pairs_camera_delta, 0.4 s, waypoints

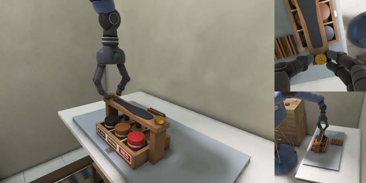R -101 0 621, -2 95 31, -92 10 -38, 31, tips 0 -28 177, 15 26 178, -15 26 178. Base. Camera 376, 3 -95 -31

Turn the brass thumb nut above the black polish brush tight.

position x=-1 y=-1 z=+0 rotation rx=+1.1 ry=-44.7 rz=-14.6 grip=-1 thumb thumb_x=+0 thumb_y=+0 thumb_z=+0 index index_x=+0 index_y=-1 index_z=+0 middle middle_x=+0 middle_y=+0 middle_z=+0 | base forward=+0 left=+0 turn_left=+0.0
